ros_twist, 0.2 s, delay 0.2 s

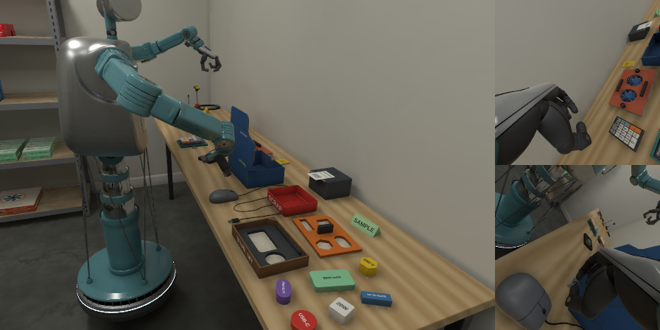R 399 -383 878, 33 4 -94, -4 100 3, 6, tips 18 32 106, 18 61 108, 6 45 65. L 521 299 1163, 3 -1 -100, -94 35 -3, 12, tips 18 -28 106, 17 -66 108, 7 -43 74. Base. Camera 76 -1428 1358, 34 86 -38, 94 -35 3

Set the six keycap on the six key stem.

right_twist: {linear: {x: -0.027, y: 0.276, z: 0.001}, angular: {x: 0.00, y: 0.00, z: 0.00}}
right_gripper: {position: 0.003}
right_thumb: {thumb_x: 0.000, thumb_y: 0.000, thumb_z: 0.000}
right_index: {index_x: -0.003, index_y: 0.006, index_z: -0.001}
right_middle: {middle_x: 0.000, middle_y: 0.000, middle_z: 0.005}
left_twist: {linear: {x: 0.000, y: 0.000, z: 0.000}, angular: {x: 0.00, y: 0.00, z: 0.00}}
left_gripper: {position: 0.012}
left_thumb: {thumb_x: 0.000, thumb_y: 0.000, thumb_z: 0.000}
left_index: {index_x: 0.000, index_y: 0.000, index_z: 0.000}
left_middle: {middle_x: 0.000, middle_y: 0.000, middle_z: 0.000}
cmd_vel: {linear: {x: 0.000, y: 0.000}, angular: {z: 0.00}}
